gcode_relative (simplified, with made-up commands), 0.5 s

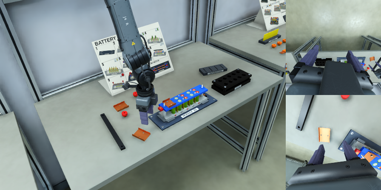R 83 -517 84, 0 0 -100, -77 64 0, 60. L 318 -39 328, 0 0 -100, 0 -100 0, 94. Base. Camera 795 -750 747, -77 24 -59, 35 93 -8

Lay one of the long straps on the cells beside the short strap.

T1 G91 G1 X11.5 Y-33.7 Z-27.3 A0.2 B0.0 C-14.0 S59.7
